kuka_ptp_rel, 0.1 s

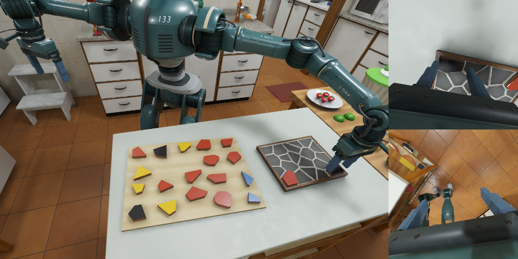R joints 108 63 -93 118 -77 98 -125, 385 -263 1082, 0 0 -100, 0 -100 0, 110. L joints 82 93 -98 50 -80 78 -7, 252 762 929, 0 1 -100, 60 -80 -1, 59. Torso joints 422. Base. Camera 792 432 1441, -68 -24 -69, -37 93 5

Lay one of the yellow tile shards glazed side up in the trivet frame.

L: PTP_REL {A1 0.34, A2 0.90, A3 1.50, A4 4.63, A5 -1.89, A6 0.99, A7 4.93}
L: GRIP(56.2)
